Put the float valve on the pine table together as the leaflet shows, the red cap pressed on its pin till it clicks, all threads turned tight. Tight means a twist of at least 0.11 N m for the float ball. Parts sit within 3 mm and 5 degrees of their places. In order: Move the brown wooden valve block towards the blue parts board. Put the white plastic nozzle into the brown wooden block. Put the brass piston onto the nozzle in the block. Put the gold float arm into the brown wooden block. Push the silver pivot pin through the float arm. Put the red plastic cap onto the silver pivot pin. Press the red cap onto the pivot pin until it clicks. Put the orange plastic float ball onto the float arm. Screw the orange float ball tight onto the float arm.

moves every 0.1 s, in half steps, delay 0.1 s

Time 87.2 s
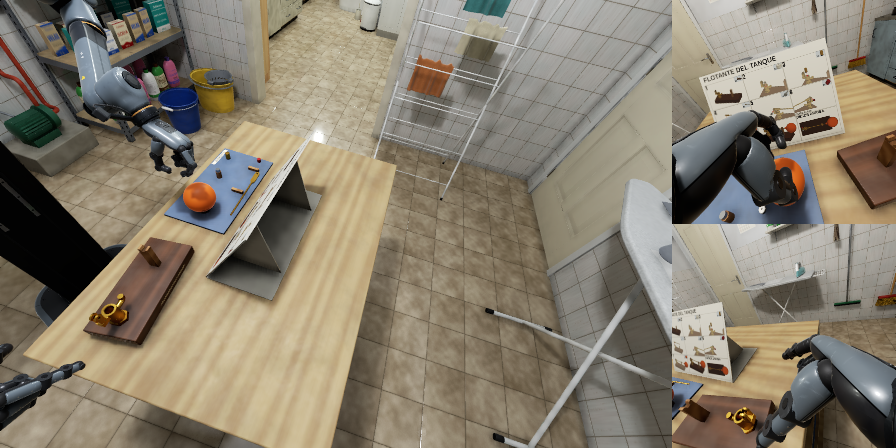C551 R404636273514564575596509474071t517487622i529605624m506544575r487540566e289591269 L418640394500596472400502505015t517475607i526432608m506456575r487460567e341571478

L510554575531496500500t500498500i499504499r500500499
L509564565527496501500t500502501i500498501m500500501r500500501
L509572558524496501500
L506574545518496500500e507524486
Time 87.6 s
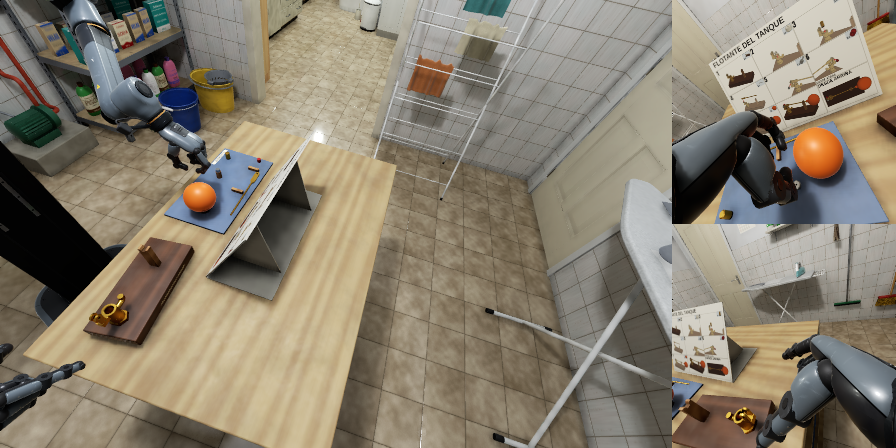C551 R404636273514564575596509474071t517487622i529605624m506544575r487540566e289591269 L420654409500600493400501503014t517475607i526432608m506456574r487460566e341572477

L504572530513498500500e506528485
L502564519508500501500
L500556510
L501544504503498500500
